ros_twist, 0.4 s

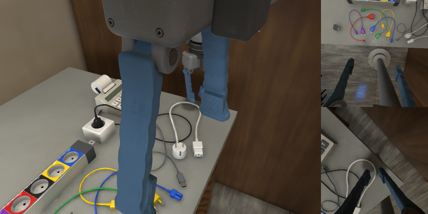R 599 -248 828, 1 0 -100, -44 -90 0, 26. L 364 201 1112, 0 0 -100, 5 -100 0, 124. Camera 282 331 1273, 51 -62 -60, -79 -62 -3

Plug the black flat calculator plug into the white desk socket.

right_twist: {linear: {x: -0.015, y: 0.046, z: 0.162}, angular: {x: 0.00, y: 0.00, z: 0.00}}
right_gripper: {position: 0.026}
left_twist: {linear: {x: 0.000, y: 0.000, z: 0.000}, angular: {x: 0.00, y: 0.00, z: 0.00}}
left_gripper: {position: 0.124}
